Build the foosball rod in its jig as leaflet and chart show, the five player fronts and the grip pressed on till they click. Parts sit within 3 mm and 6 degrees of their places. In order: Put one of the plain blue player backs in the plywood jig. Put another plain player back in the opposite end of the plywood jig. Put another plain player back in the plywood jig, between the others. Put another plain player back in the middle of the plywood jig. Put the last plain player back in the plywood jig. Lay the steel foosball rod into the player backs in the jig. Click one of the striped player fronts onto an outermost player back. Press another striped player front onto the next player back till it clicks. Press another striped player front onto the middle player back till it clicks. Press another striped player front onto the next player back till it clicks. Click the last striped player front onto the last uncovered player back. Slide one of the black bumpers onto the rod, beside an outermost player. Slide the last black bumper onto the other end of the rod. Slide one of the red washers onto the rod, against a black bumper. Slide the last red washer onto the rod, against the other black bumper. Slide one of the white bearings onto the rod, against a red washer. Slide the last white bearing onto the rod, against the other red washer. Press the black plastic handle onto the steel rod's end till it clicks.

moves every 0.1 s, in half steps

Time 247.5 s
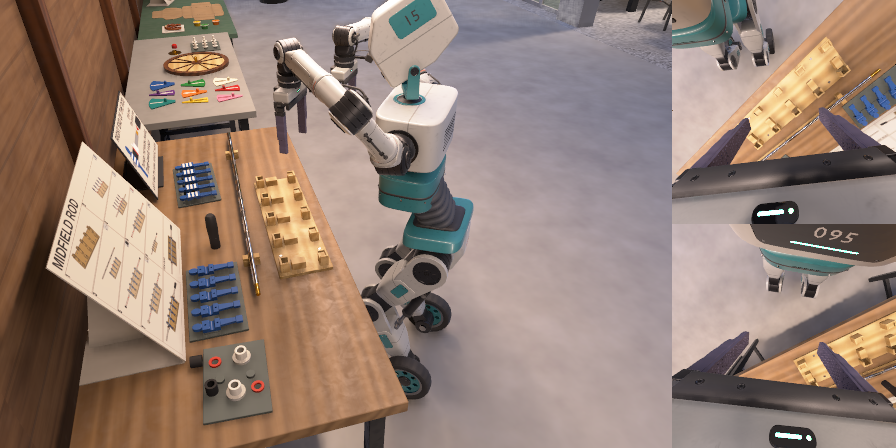C535 R504678671500600500462500407128e539624736 L464667600499600501467501406128e505617539

L487494474504478504500e517504485
L483492465504474504500e523504481
L481492459506468504500e523508477
L480494451506462504500e523514471
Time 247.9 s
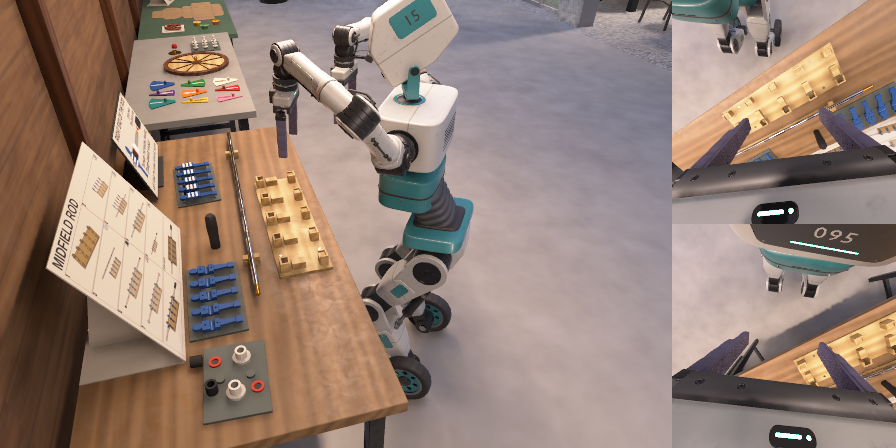C535 R504678671500600500462500407128e539624736 L460665592496600504489504401128e509619535

L478494445508458504500e525518469
L478496439510456504500e529520467
L480498433512452502500e529524465
L480502429512448500500e529528463
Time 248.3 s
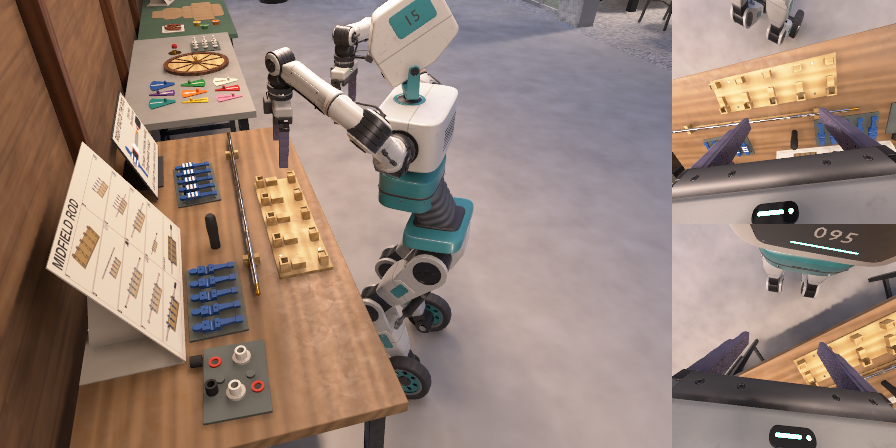C535 R504678671500600500462500407128e539624736 L455664578491599511524513404128e515624527

L483508427514446498500e527534465
L485516425516444497500e527540463
L487522425516442495500
L486530429516442493500
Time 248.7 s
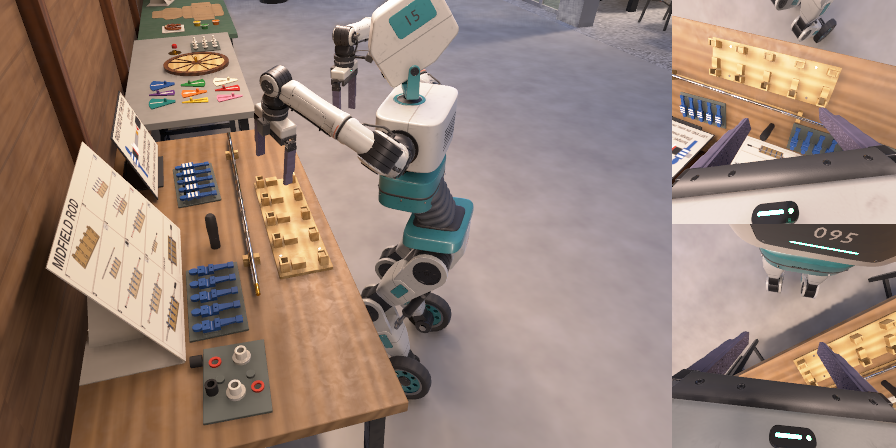C535 R504678671500600500462500407128e539624736 L452668561487597519563523426128e521633518

L486538433518442491500
L488546440518442487500e513554470
L488554448519444483500e505558474
L487560458519446481500e499560478
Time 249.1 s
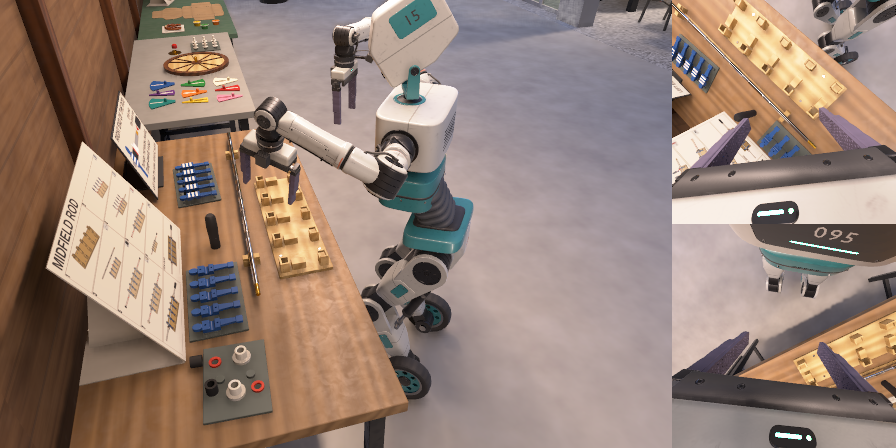C535 R504678671500600500462500407128e539624736 L449679549487595529591523465128e523646511

L485562467517448479500e493562482
L483566477515450479500e484556487
L482568487513454476500e480556491
L480566499513456474500e474556495
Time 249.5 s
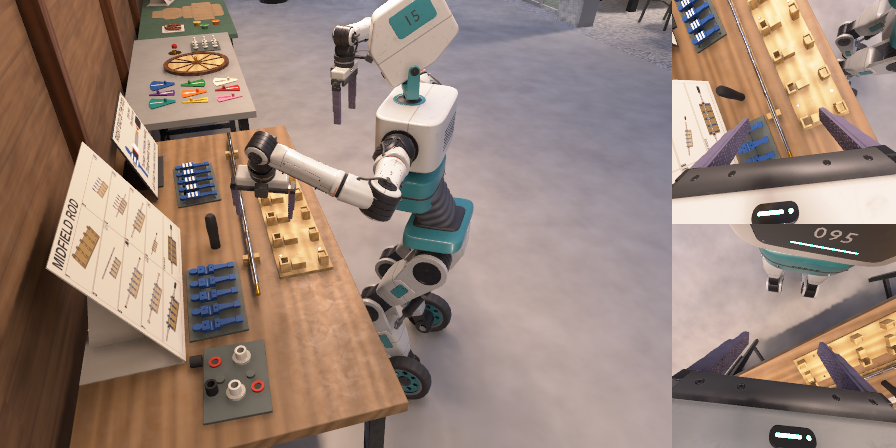C535 R504678671500600500462500407128e539624736 L445694545491592537600508503128e521659508

L478564509509460474500e464548501
L477560515505462474500e462540505
L477556519501464476500e462534507
L475550523499466476500e460528509
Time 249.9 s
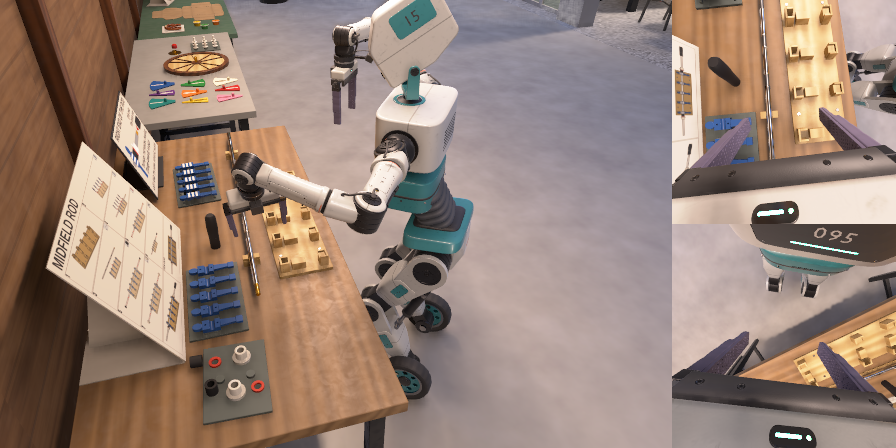C535 R504678671500600500462500408128e539624736 L440707549498592539594488532128e513668509

L473542525497468478500e458520513
L475536525493470480500e457514517
L475528523489470484500e459508517
L475522519486470486500e463504517
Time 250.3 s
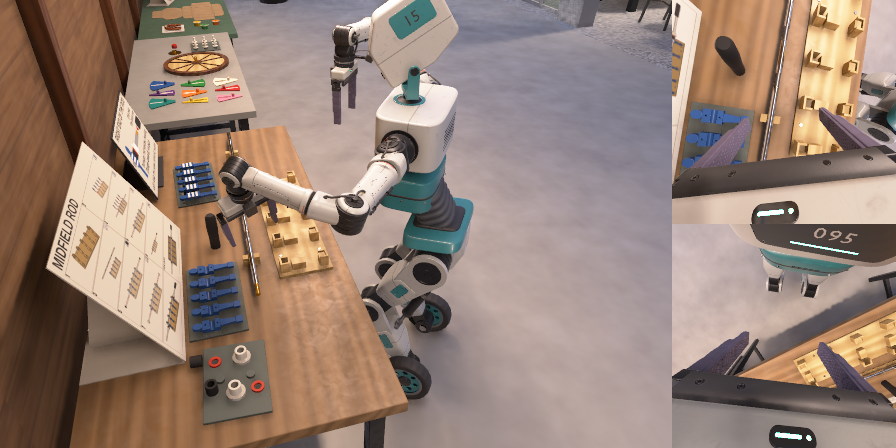C535 R504678671500600500462500407128e539624736 L434714554504594533581478554128e503672513

L475516515484472487500e461502521
Re500500502 L474512511484472491500e467488519
Re500504500 L476506507484472493500e473478517
L474498503480470495500e473474519
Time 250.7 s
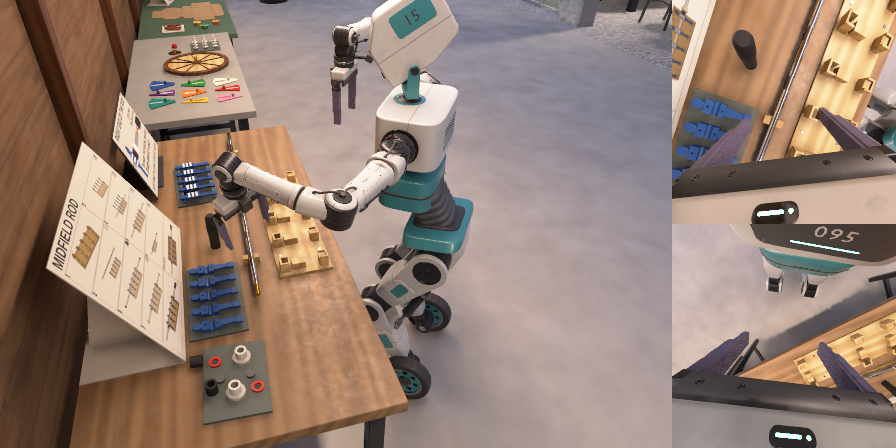C535 R504678671500600500462500408128e539624736 L430717556505597524568479570128e496671516

L472494499478468495500e471470521
L474492493480472497500e477476517
L482492491484476499500e484480513
L484490489486480502500e492476510
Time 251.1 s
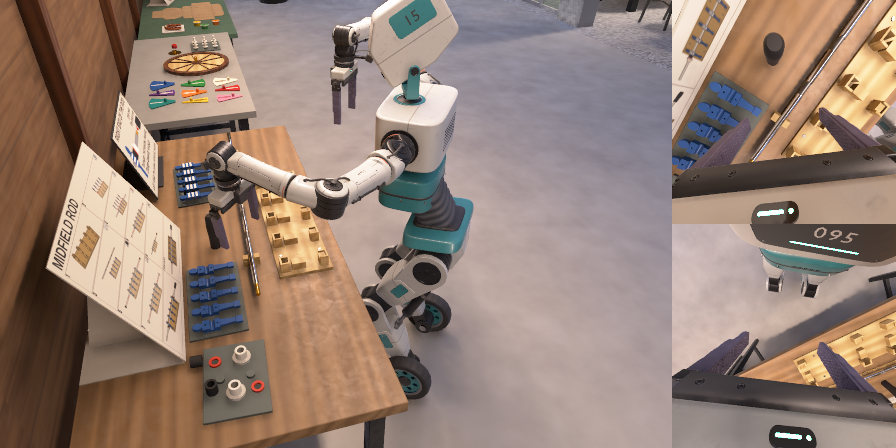C535 R504678671500600500462500407128e539624736 L425715555503599511551489585128e491665520

L484488489486482504500
L486488490488484502500
L490490490490488502500
L492492492492490502500e500484504
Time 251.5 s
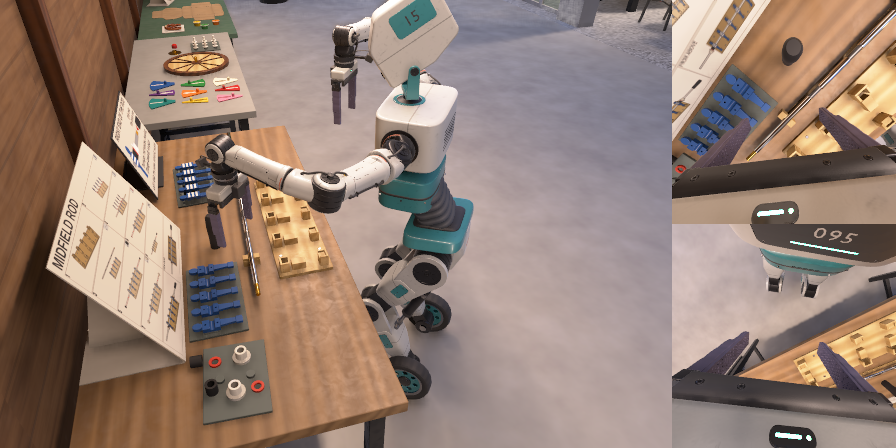C535 R504678671500600500462500407128e539624736 L422713552501600502541498591128e489662522

L494494494494492502500
L496496496496494502500
hold
L500500500
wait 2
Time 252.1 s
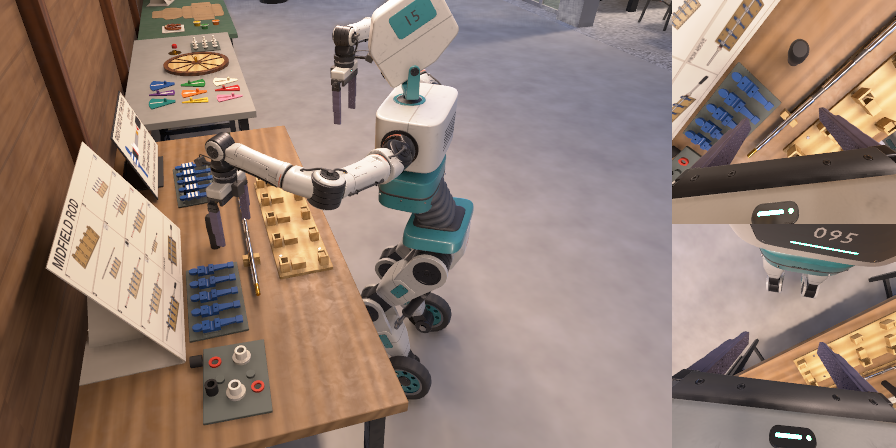C535 R504678671500600500462500407128e539624736 L421712552500600500538500593128e489660523

hold
L488506492500490500500
L475512483500478500500
L467516479500470500500
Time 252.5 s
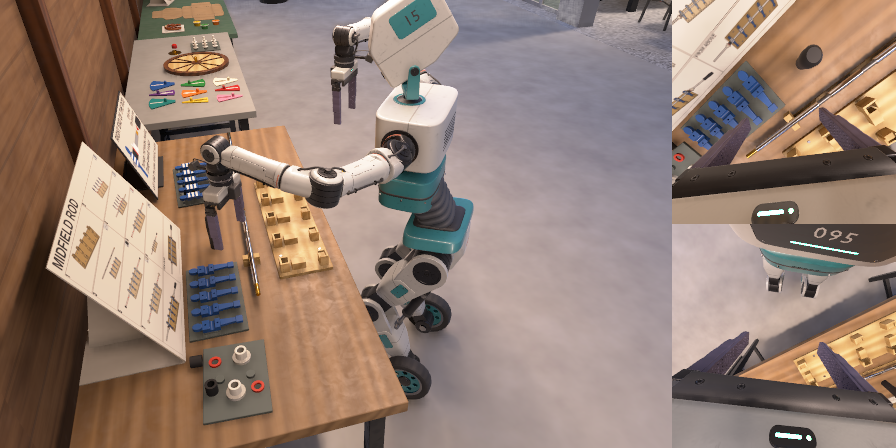C535 R504678671500600500462500407128e539624736 L418714549500600500527500596128e488659524

L463516477500466500460
L461518475500466500460
L459520475500466502460
L459518475500466502500
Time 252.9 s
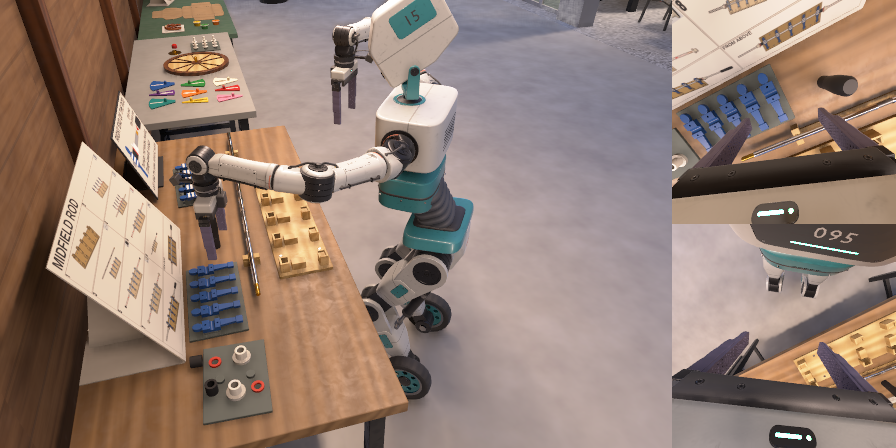C535 R504678671500600500462500407128e539624736 L409718544501600501501499600113e483659528

L459518475500466502460
L461526477498466502460
L465534479498470502460
L477542485500480500500
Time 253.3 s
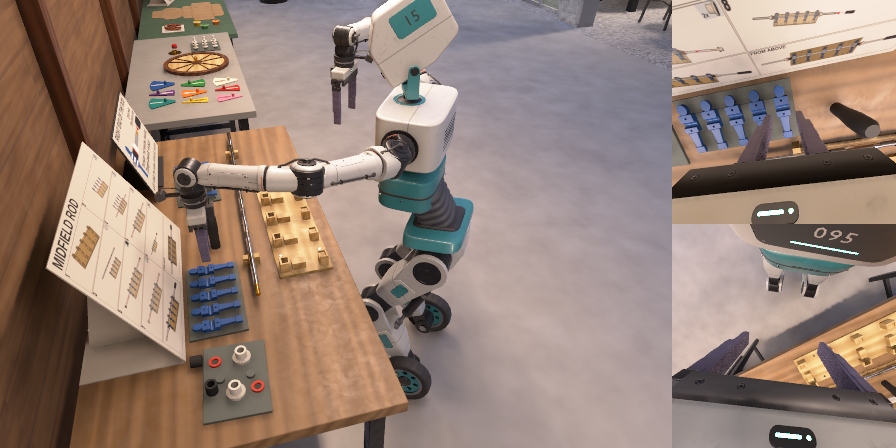C535 R504678671500600500462500407128e539624736 L401724539500600500477500597044e477659535

L490544492500490500500
L496528498
hold
hold
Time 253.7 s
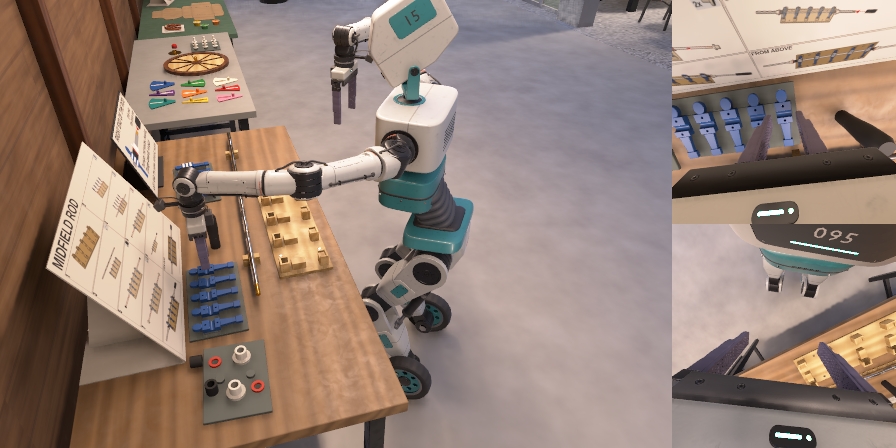C535 R504678671500600500462500407128e539624736 L400729538500600500475500597044e475662536

hold
hold
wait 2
L500510500
L498522500500500502500
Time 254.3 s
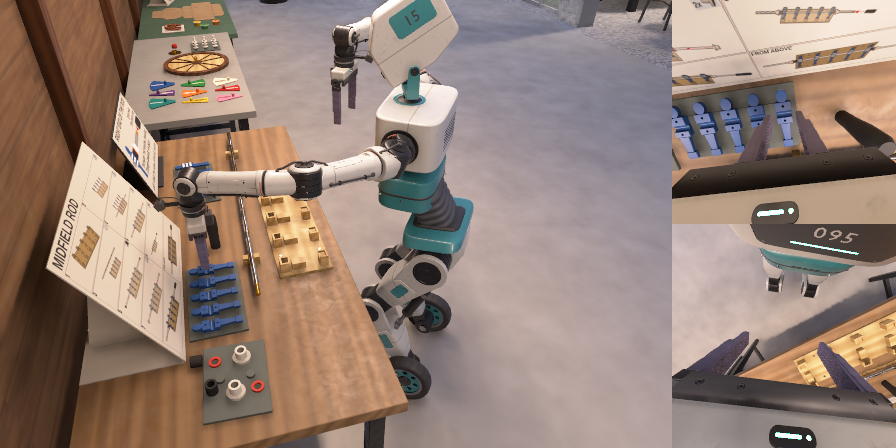C535 R504678671500600500462500407128e539624736 L400730538500600500475500597044e475662536

L498530498
L500530498
L500524502
L500518502
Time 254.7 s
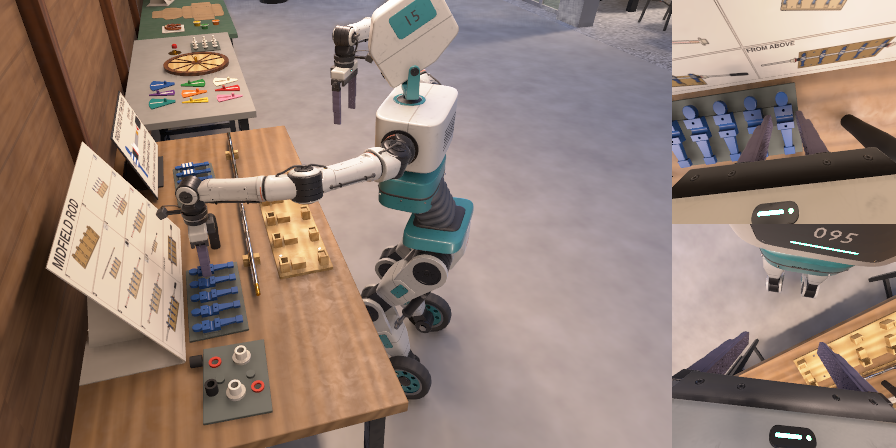C535 R504678671500600500462500407128e539624736 L400736538500600500475500597044e475664535

L500510500
L500504500
L500502500
L500502500500500500460
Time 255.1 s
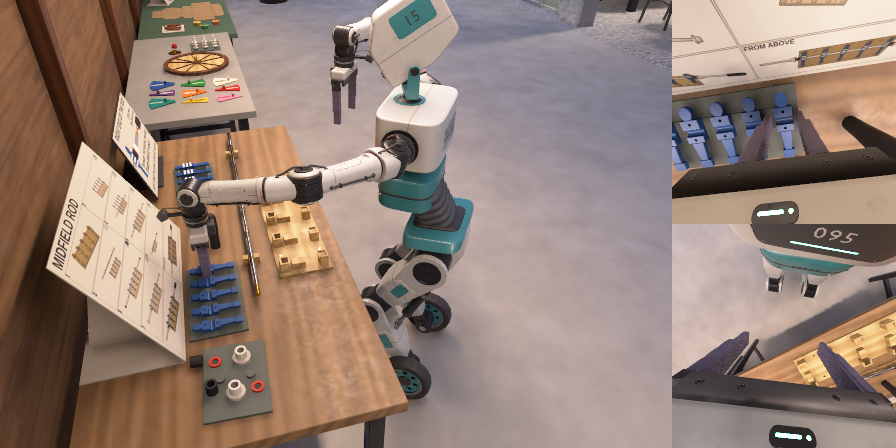C535 R504678671500600500462500407128e539624736 L400738538499600500475500597044e475665535

L500500500500500500460
L500498500500500500460
hold
L500500500
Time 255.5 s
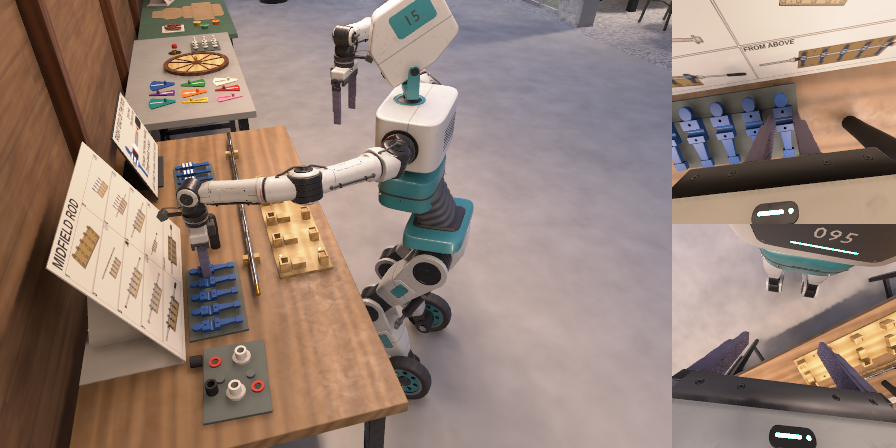C535 R504678671500600500462500407128e539624736 L400738538499600500475500597031e475665535

L500502500500500500490
L500500500500500500490
L500500500500500500490
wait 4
L500468500e500484502
L502434502e502470502
L513418516
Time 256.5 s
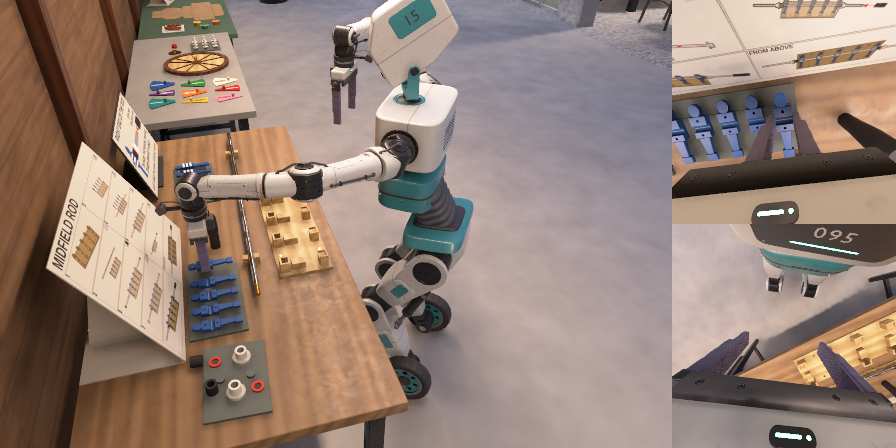C535 R504678671500600500462500407128e539624736 L400730538499600500475499597031e476661535

L529424535
L548450556502500498500
L562478572
L567490582
